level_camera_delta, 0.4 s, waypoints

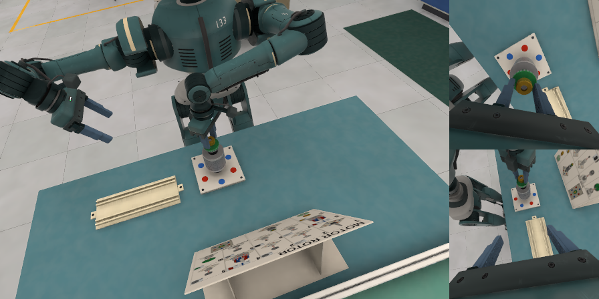R -368 438 446, 49 86 14, 29 -1 -96, 91. L -114 593 500, -1 100 0, -42 0 -91, 38. Base. Camera 1591, -9 79 61, 99 11 0

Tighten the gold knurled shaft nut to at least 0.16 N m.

R500500500500500500500 L500500500500448500500 B500500500
